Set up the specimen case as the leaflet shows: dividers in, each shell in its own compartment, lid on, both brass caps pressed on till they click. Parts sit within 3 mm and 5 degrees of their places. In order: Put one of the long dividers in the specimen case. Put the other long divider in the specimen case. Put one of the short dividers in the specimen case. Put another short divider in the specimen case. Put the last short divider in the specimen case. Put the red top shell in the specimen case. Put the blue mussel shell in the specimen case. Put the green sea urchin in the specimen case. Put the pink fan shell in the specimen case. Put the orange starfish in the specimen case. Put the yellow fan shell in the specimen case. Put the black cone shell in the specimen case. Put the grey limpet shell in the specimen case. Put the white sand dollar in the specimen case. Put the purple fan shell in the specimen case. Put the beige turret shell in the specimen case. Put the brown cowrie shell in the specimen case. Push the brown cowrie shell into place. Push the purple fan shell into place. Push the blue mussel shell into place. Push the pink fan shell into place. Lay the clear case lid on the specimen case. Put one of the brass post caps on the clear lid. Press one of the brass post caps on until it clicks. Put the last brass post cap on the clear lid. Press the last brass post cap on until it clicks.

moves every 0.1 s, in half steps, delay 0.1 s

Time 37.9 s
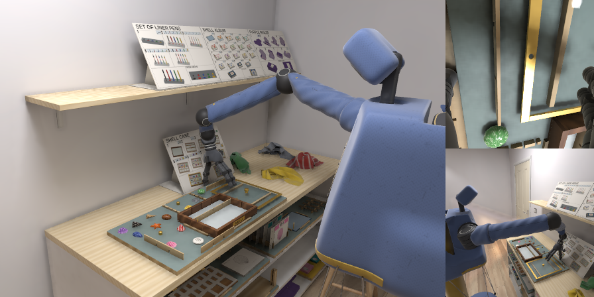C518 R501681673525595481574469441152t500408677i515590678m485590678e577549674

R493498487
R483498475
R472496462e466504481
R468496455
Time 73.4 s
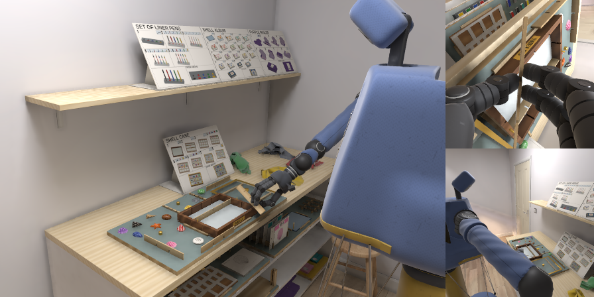C518 R543670597427561471443421477000t500489675i515511677m485511677e680571690

hold
hold
hold
R493494499503488494500
R484492502505472489500
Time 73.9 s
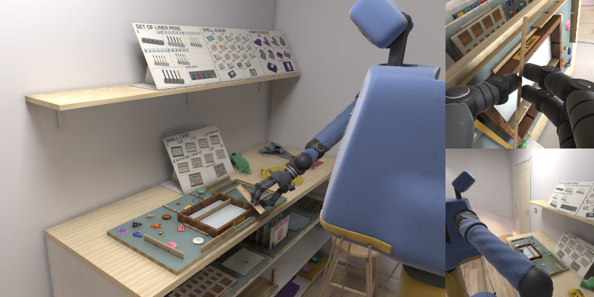C518 R543670597427562470443421476000t500489675i515511677m485511677e680571690

R476492505510456484500
R470494508514444480500e414460520
R469494509517438477500e384452522
R466494509521436478500e363452518
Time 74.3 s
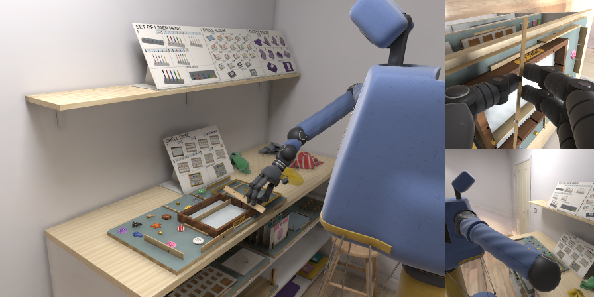C518 R538669598448572454447430452000t500489675i515511677m485511677e669565693

R466494506524436481500e350450511
R468494505525434483500
R469492503528436485500
R468494502530436490500
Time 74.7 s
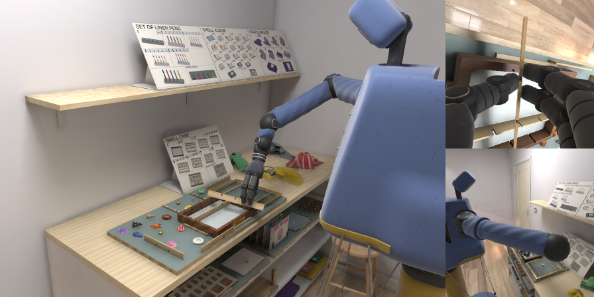C518 R532669601481584450470446421000t500489675i515511677m485511677e639555695

R469494501530434492500e340440471
R470496502530434495500e348438462
R470496502531436499500e362442456
R472496501530436504500e372444449
